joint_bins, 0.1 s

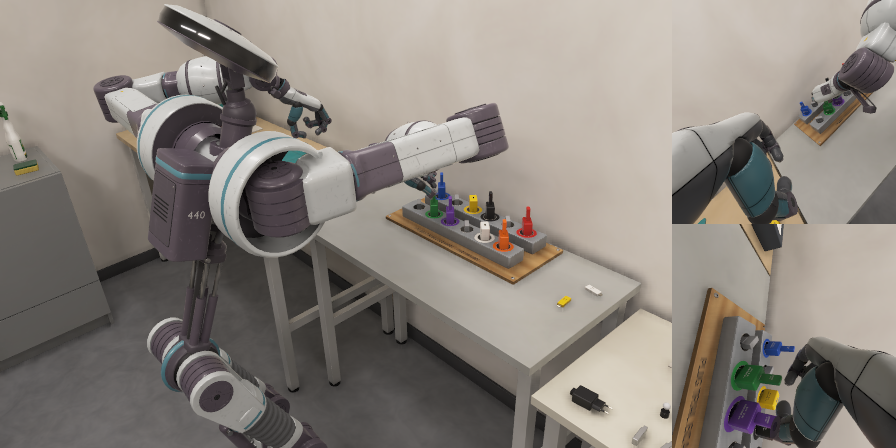R joints 113 13 -117 101 26 -77 50, 768 74 156, 52 -56 -64, 73 68 0, 15, tips 25 33 133, 26 83 135, 9 54 91. L joints 91 94 -64 132 78 -60 27, 532 395 327, 0 1 -100, -97 26 0, 15, tips 24 -33 133, 26 -82 135, 9 -55 92. Torso joints 497. Base. Camera -432 -1093 1008, 49 72 -50, 79 -61 -9

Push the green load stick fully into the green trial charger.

127 128 128 127 128 129 128 32 128 128 128 128 128 128 128 128 128 128 128 128 128 128 128 128 33 128 128 128 128 128 128 128 128 128 128 128 128 128
